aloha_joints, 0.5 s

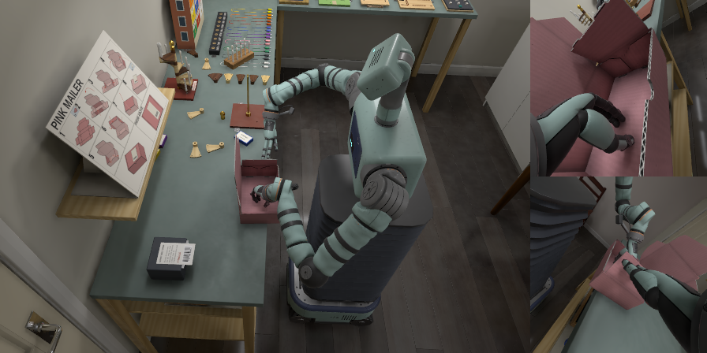R joints 22 63 -26 122 110 -75 -16, 358 -194 941, 1 8 -100, 17 98 8, 24, tips 47 87 62, 22 121 80, 4 128 87. L joints 35 32 -54 118 50 -86 58, 379 22 865, 0 0 -100, -75 66 0, 24, tips 13 -21 105, 18 -57 105, 3 -58 105. Torso joints 294. Base. Camera 367 849 2042, 0 -63 -78, -100 -3 2
[0.614, 0.556, -0.947, 2.060, 0.878, -1.501, 1.008, 0.30, 0.013, -0.021, 0.105, 0.018, -0.057, 0.105, 0.003, -0.058, 0.105, 0.392, 1.095, -0.446, 2.134, 1.914, -1.309, -0.275, 0.30, 0.047, 0.087, 0.062, 0.022, 0.121, 0.080, 0.004, 0.128, 0.087, 0.294, 0.000, 0.000, 0.000]

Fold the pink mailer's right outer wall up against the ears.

[0.603, 0.554, -0.958, 2.043, 0.854, -1.473, 0.991, 0.32, 0.013, -0.021, 0.105, 0.018, -0.059, 0.106, 0.003, -0.058, 0.106, 0.424, 1.136, -0.443, 2.117, 1.975, -1.361, -0.279, 0.29, 0.047, 0.088, 0.062, 0.022, 0.121, 0.081, 0.003, 0.128, 0.086, 0.293, 0.000, 0.000, 0.000]
